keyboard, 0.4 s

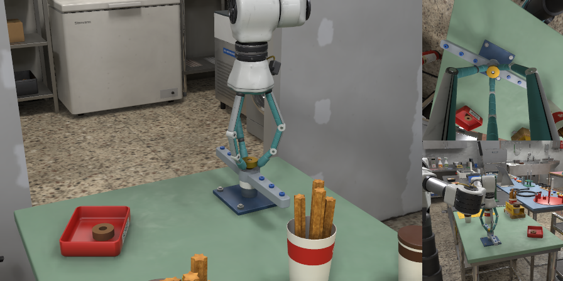R 68 440 1044, -1 100 0, 38 0 -93, 25, tips 0 -19 199, 18 10 199, -16 8 199. Base. Camera 522, 0 36 93, 100 1 0

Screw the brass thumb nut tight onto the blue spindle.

> f1 e52 x15 index 1 -1 0
